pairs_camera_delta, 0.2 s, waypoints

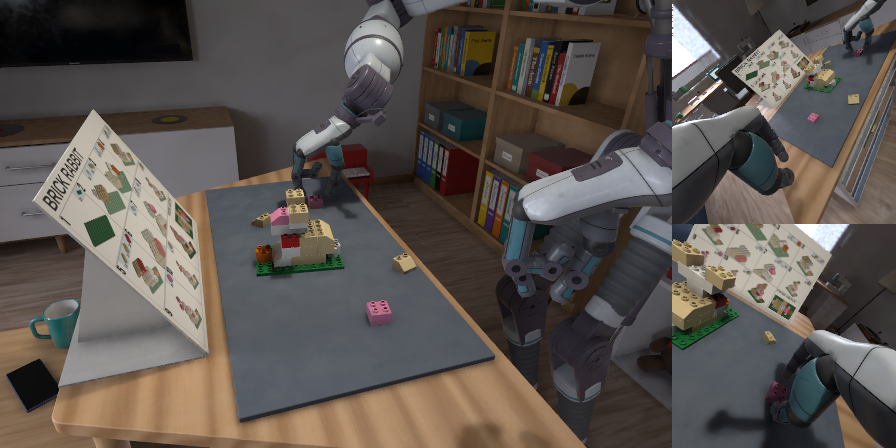R -47 -80 1051, -4 89 46, -98 5 -20, 25, tips 21 26 153, 22 90 155, 9 54 93. L 231 67 502, 0 88 47, 97 11 -20, 4, tips 22 -40 153, 24 -75 155, 9 -54 93. Camera 471, 1 -88 -47

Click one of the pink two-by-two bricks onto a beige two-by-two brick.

R: position x=+0 y=+15 z=+8 rotation rx=+0.0 ry=+0.0 rz=+0.1 thumb thumb_x=+0 thumb_y=+0 thumb_z=+0 index index_x=+0 index_y=-1 index_z=+0 middle middle_x=-1 middle_y=+1 middle_z=+0 | L: position x=+0 y=+0 z=+0 grip=-1 thumb thumb_x=+0 thumb_y=+0 thumb_z=+0 index index_x=+0 index_y=+0 index_z=+0 middle middle_x=+0 middle_y=+0 middle_z=+0
